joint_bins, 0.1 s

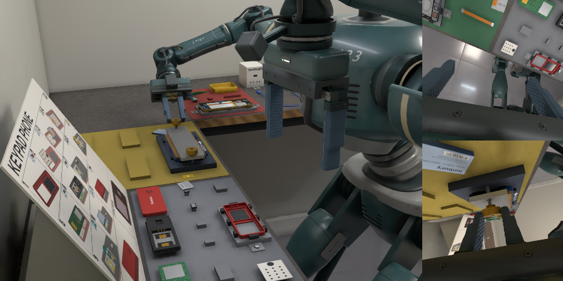R joints 73 111 -91 103 -31 76 -103, 280 -422 63, 19 80 -58, -98 21 -2, 27. L joints 138 59 -107 110 121 -104 52, 366 267 248, 0 0 -100, 0 -100 0, 110. Torso joints 274. Base. Camera 699 734 475, -38 -85 -37, -91 42 -3

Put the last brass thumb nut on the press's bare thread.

128 128 127 128 128 127 127 40 128 128 128 128 128 128 128 255 128 128 128 128
